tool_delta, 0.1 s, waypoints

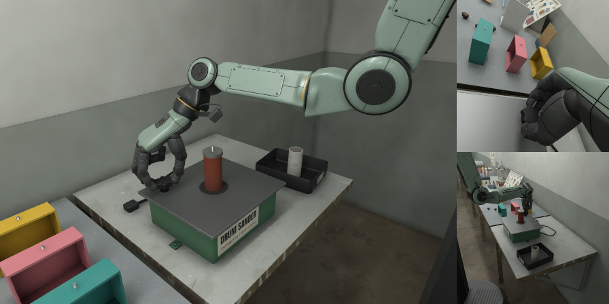R -156 373 625, 0 100 0, -95 0 -32, 34, tips 19 30 148, 31 83 150, 8 83 150, -13 48 77. Base. Camera 404, 0 43 90, 100 0 0

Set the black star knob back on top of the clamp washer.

R500499494500500500485t503525493i499489497m499488496r500500497 B500500500
